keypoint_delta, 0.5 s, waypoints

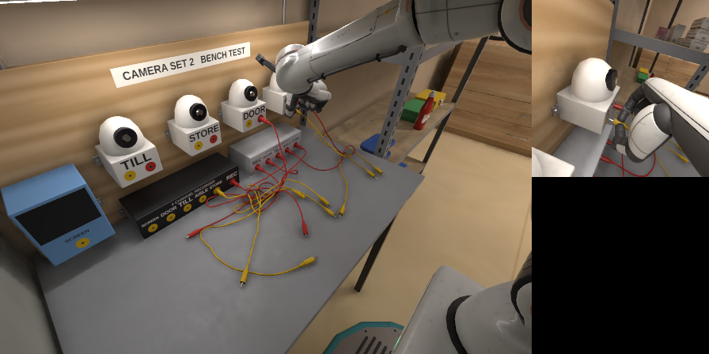R 102 363 809, -16 90 40, 69 -20 70, 0, tips 23 52 155, 26 77 157, 9 64 88, -14 61 79, -32 60 72. Base. Camera 1344, 0 63 78, 100 0 0

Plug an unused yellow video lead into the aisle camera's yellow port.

R497497499496501498503499504t506525486i506476483m500500500r500500500l500500500 B500500500
